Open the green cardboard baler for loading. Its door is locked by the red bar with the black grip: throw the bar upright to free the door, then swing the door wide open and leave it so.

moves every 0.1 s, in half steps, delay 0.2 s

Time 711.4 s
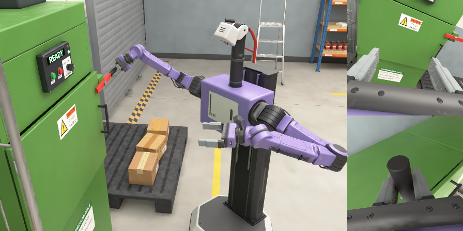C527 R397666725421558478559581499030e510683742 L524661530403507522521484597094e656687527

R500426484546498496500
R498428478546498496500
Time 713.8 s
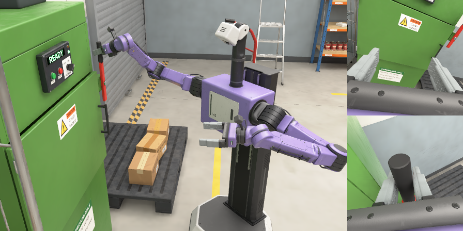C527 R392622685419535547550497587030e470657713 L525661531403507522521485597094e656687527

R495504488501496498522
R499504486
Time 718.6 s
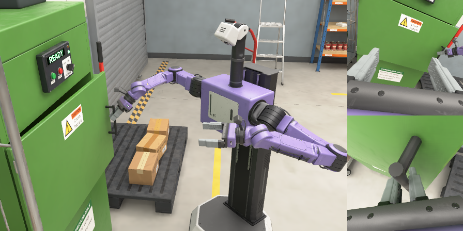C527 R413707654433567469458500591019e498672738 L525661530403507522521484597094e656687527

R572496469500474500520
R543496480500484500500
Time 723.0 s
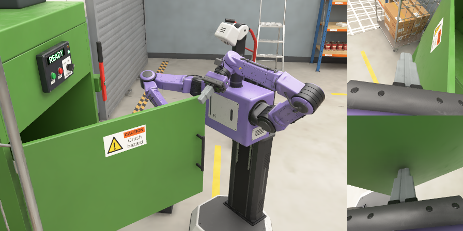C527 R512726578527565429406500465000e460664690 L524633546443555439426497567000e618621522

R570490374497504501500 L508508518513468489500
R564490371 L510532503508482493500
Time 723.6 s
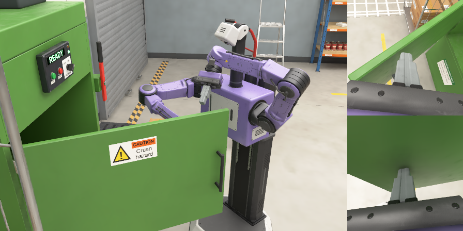C527 R531724544526564428406501467000e462669648 L526639550467566432410500544000e607610532

R533492390497508501500 L543592405496498503500
R516494459 L545574393496496503500
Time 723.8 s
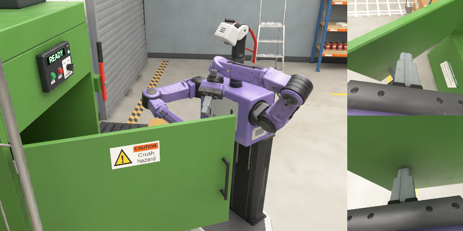C527 R537723529524564427405500469000e471670632 L530652542467565431410500543000e611618524

R497496530497504501522 L546558384496496503500
R482498591 L541544376497494501500
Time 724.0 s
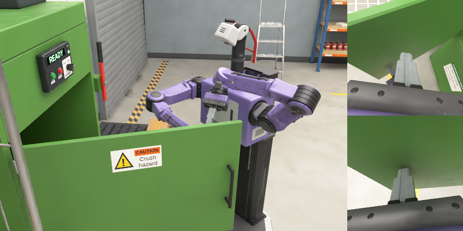C527 R539722523523563426404500470000e473670628 L533658534467564431410500543000e614621521

R481498617498500499540 L536532373496494500500
R485500627498500499529 L532524367495494502500e571612480
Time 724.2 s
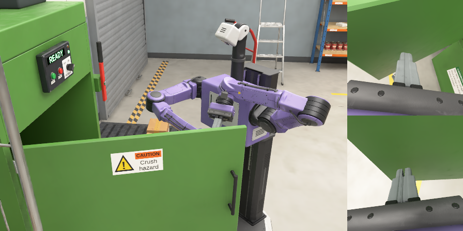C527 R539722527522563426404500471018e473670629 L537663523468564430409499542000e622630517

R489502628498500499533 L531518362495496502500
R491502625 L526512357495494502500
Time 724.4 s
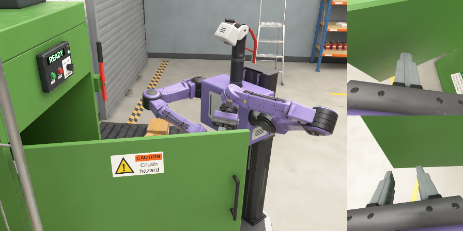C527 R537722542523562425404500471051e466670640 L541666509469563429408500540000e633644513

R492500619500500500518 L521508354495494502500
R492502601 L517504354493494501500
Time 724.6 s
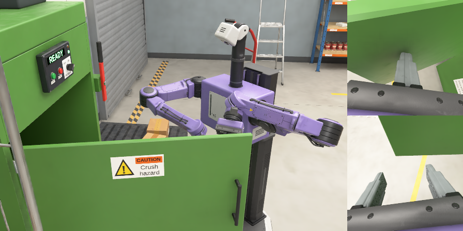C527 R536722550523561424404500471076e464671645 L543668499469562428408499539000e636650513

R491504579 L512502354493494501500
R493504546 L505500354
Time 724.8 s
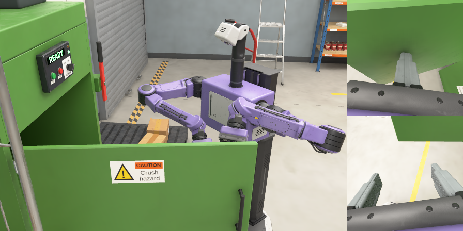C527 R536721561523561424404500471094e461671654 L544668486470561426407499537000e640657513

L500500354495496502500
R498502504 L497498361494496503500
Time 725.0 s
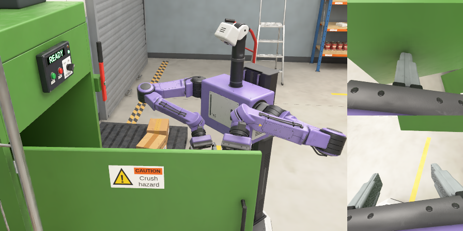C527 R535722568523561424404500471094e459671660 L545669473471559425407500536000e642660513

L494496371494496503500
L490494390495496502500
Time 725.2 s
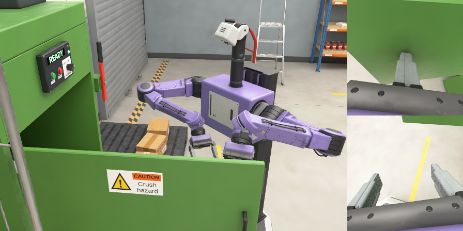C527 R535722570523561424404500471094e459671663 L545669460472559424406500535000e641660513

L488494409
L488494427496498503500
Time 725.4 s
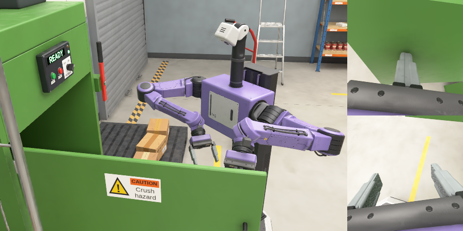C527 R535722569523561425404500471094e459671663 L545669449472557423406500534000e639659512

L491494442496498503500
L494496465
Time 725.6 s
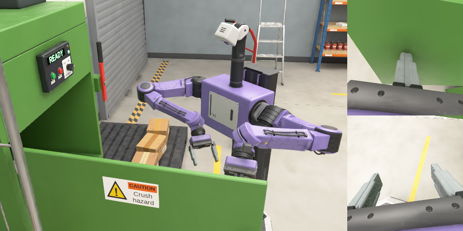C527 R535722570523561425404500471094e459671663 L543669439473557422406500533000e635655511

L497494485
L499496497
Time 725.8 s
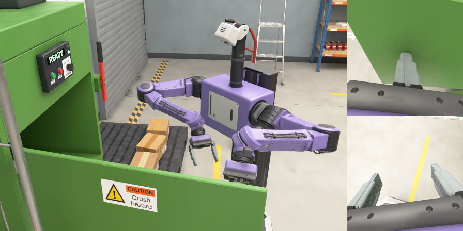C527 R535722569523562425404500471094e459671663 L543669436473556422405500532000e634654511

hold
hold
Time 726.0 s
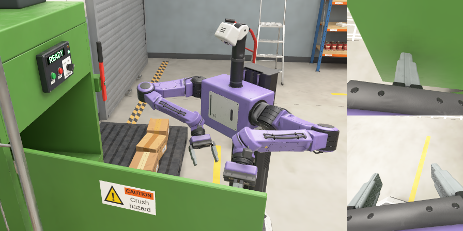C527 R535722569523562425404500471094e459671663 L542669435473556421405500532000e633654510

hold
hold
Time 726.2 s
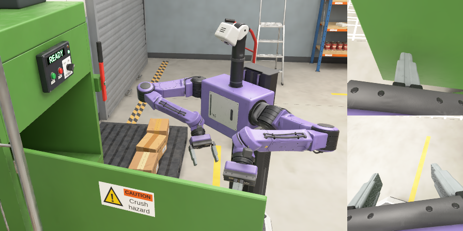C527 R535722569523562425404500471094e459671663 L543669435473555421405500532000e633654510

hold
R499502502
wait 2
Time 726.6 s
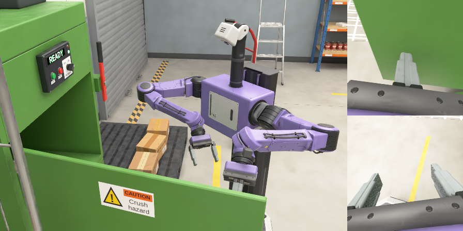C527 R535722569523562425404500471094e459671663 L543669435473555421405500532000e633654510

hold
L507500524
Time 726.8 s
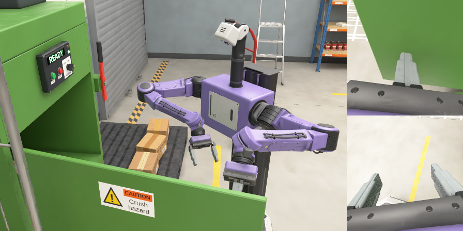C527 R535722570523561425404500471094e459671663 L543669435473555421405500532000e633654510

L515500552503500499518
L521500582504500497500
L527498597505500498540
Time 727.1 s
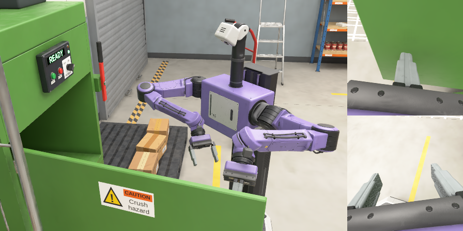C527 R535722570523562425404500471094e458671663 L543669436473555421405500532000e634654510

L529500609505500498500
L530502612505500498530
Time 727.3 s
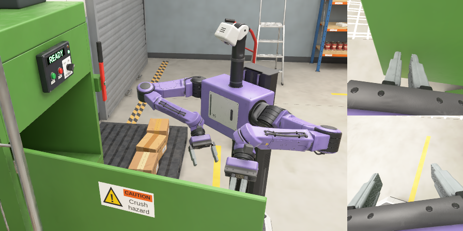C527 R535722570523562425404500471094e458671663 L545669442473556422405500532018e637656511

L529502609506500497500
L528502602506500497517
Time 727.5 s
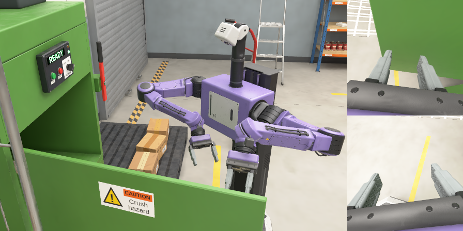C527 R535722570523562425404500471094e458671663 L547669452473558423405500532049e641660513

L525500587
L519500570504500497500
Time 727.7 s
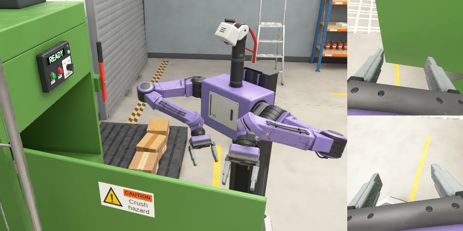C527 R535722570523562425404500471094e458671663 L550669462474559424405500532078e643664514

L511500543
hold
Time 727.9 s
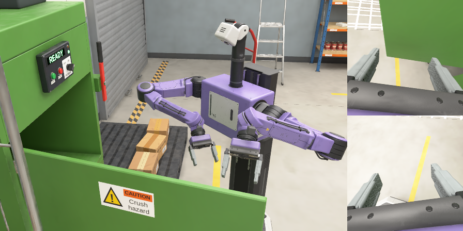C527 R535722570523562425404500471094e458671663 L553669472474560424405500532094e646667515

hold
hold
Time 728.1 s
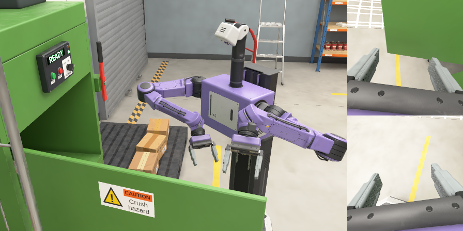C527 R535722570523561425404500471094e458671663 L554669476474561425405500532094e646667515

hold
hold
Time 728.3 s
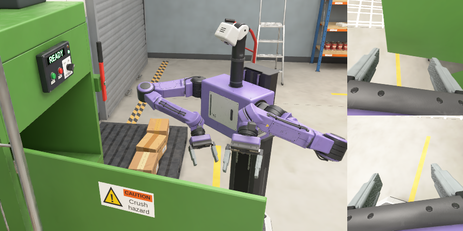C527 R535722570523562425404500471094e458671663 L554669476475561425405500532094e646667515

L500500500
hold
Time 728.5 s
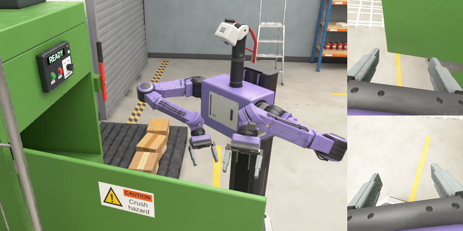C527 R535722570523562425404500471094e458671663 L554669476475561425405500532094e646667515

hold
hold
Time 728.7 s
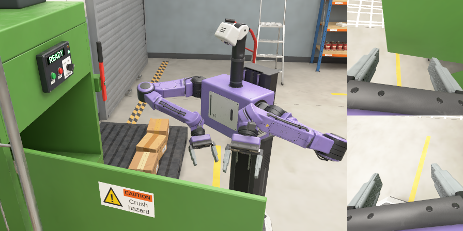C527 R535722570523562425404500471094e458671663 L554669476475561425405500532094e646667515

hold
hold
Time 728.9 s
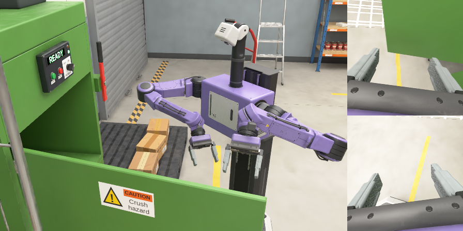C527 R535722570523562425404500471094e459671663 L554669476475561425405500532094e646667515

done
